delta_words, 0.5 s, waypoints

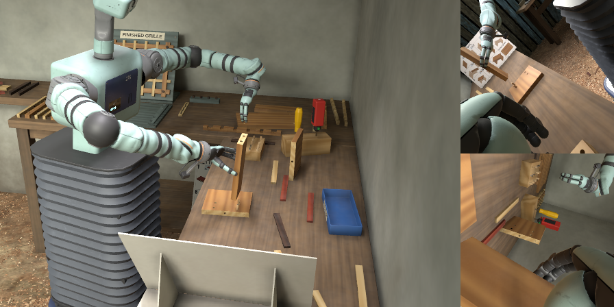R 35 713 1488, 85 50 -16, 26 -14 96, 60, tips 13 1 105, 18 73 105, 4 74 105. L 71 730 1966, 0 100 -2, 24 2 97, 19, tips 13 -23 105, 17 -55 106, 4 -55 105. Base. Camera 893, 1 41 91, 100 -2 0

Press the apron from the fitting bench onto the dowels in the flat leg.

R right 1 down 24 away 29 tipnear 8 ccw 8 tipright 3 close 15t500521499i500488499m500492499 L right 0 tipaway 0 close 1t500500500i500500499m500500500 B500500500
